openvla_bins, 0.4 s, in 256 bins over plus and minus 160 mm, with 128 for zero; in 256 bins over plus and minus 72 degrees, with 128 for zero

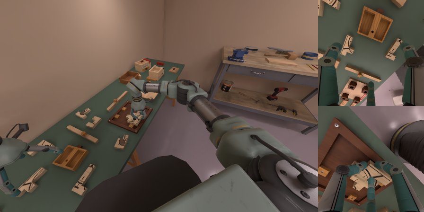R -127 69 734, 1 73 68, -19 67 -72, 28, tips 0 -19 147, 15 9 148, -25 15 147. L -469 219 395, 0 71 70, 79 -43 43, 142, tips 0 82 147, 71 -41 147, -71 -41 147. Base. Camera 606, 0 -71 -70

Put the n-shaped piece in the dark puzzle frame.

128 130 131 128 128 128 25 128 128 128 128 128 128 128 128 128 128 128 128 128 128 128 255 128 128 128 128 128 128 128 128 128 128 128 128
